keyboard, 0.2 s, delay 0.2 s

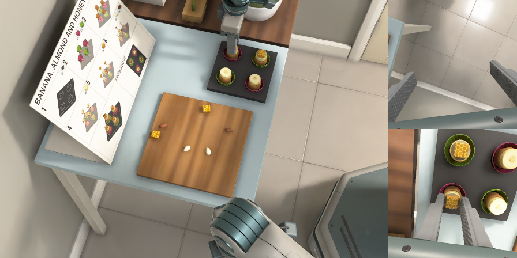R 86 1243 890, 0 100 0, -27 0 -96, 28. L 54 1047 228, 0 100 0, 27 0 -96, 128. Base. Camera 1307, -2 89 45, 100 2 0

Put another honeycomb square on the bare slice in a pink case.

R> a2 r14 s3
